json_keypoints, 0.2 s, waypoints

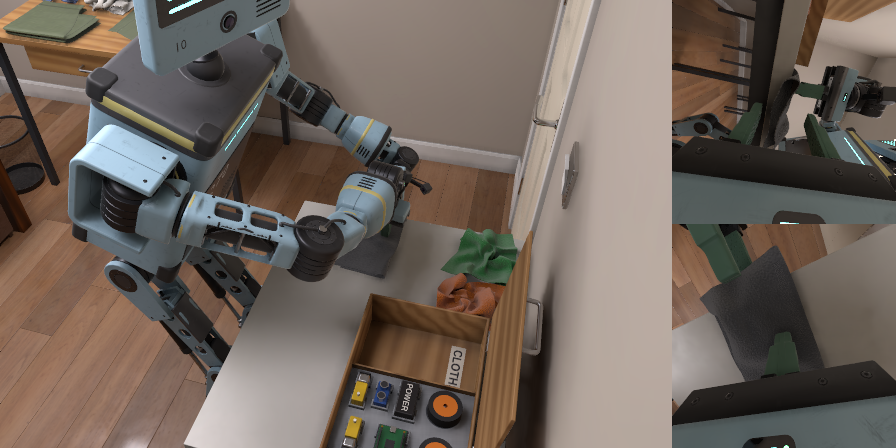R 423 166 16, 0 21 -98, 99 -16 -3, 0. L 404 262 1, 1 -100 0, -1 0 100, 60. Base. Camera 643 -932 1096, -22 69 -69, 96 29 -2
{"right": {"points": [422.3, 140.2, 132.9, 412.8, 167.6, 16.1, 432.5, 164.3, 15.4]}, "left": {"points": [403.8, 382.1, 0.5, 404.1, 262.2, 40.8, 404.7, 262.0, -39.1]}, "base": [0.0, 0.0, 0.000]}

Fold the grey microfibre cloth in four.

{"right": {"points": [422.6, 139.7, 131.0, 412.1, 166.9, 14.1, 433.3, 163.3, 13.3]}, "left": {"points": [404.4, 379.4, 0.7, 404.8, 259.5, 41.0, 405.3, 259.3, -38.8]}}
